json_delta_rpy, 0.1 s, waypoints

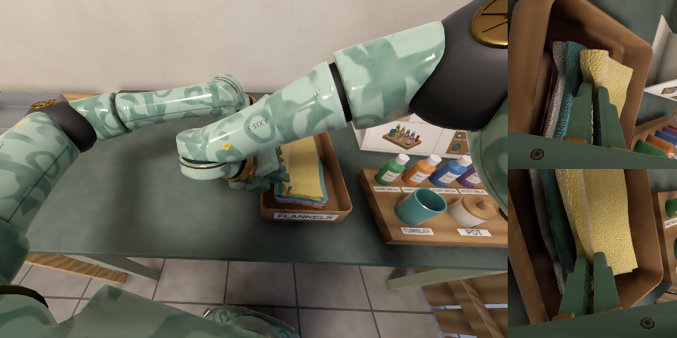R 449 15 894, 41 -60 -69, 14 -70 70, 5. L 620 50 894, 46 -58 -67, 15 -70 70, 4. Base. Head 14 52. Camera 195 19 1242, 60 15 -78, 25 -97 0

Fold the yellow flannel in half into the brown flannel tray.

{"right": {"position": {"x": -0.2, "y": 2.8, "z": -0.9}, "rotation": {"roll": -4.3, "pitch": -0.6, "yaw": 0.0}, "grip": 0.03}, "left": {"position": {"x": -0.4, "y": 2.1, "z": -0.6}, "rotation": {"roll": -4.5, "pitch": -1.2, "yaw": 0.0}, "grip": 0.02}, "base": {"forward": 0.0, "left": -0.8, "turn_left": 0.0}, "head": {"pan": 0.2, "tilt": 0.0}}
